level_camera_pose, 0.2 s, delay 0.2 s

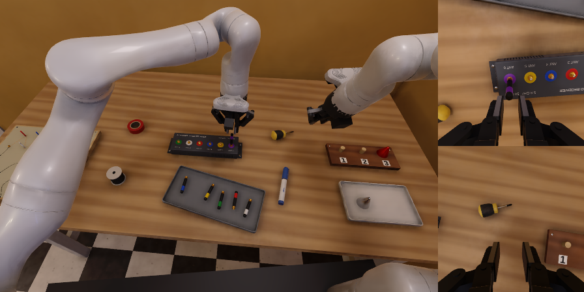R 296 478 470, -3 89 45, 100 0 8, 27. L 41 541 496, 0 100 0, -98 0 17, 18. Camera 670, 0 79 61, 100 0 0
R574619367497589545600500508027 L510635374500600500402500517018

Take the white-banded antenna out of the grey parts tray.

L498630373501600508404503473027
